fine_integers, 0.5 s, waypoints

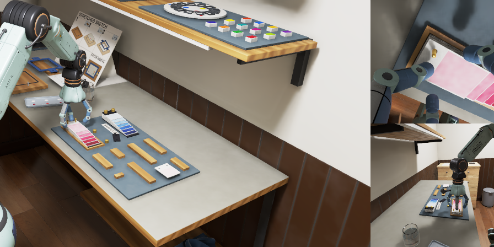R 390 364 51, 0 6 -100, 11 -99 -6, 51, tips 0 -7 145, 41 24 147, -41 24 147. Base. Camera -144 -1111 833, 53 72 -44, 83 -54 10
39026,36392,5078,-30724,-1644,-63,5127,0,-652,14526,4072,2352,14661,-4097,2378,14695,0,0,0

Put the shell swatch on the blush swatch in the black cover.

46202,19613,6917,-30872,-1756,-113,5105,0,-643,14526,4090,2408,14637,-4149,2349,14627,-22,-4,0
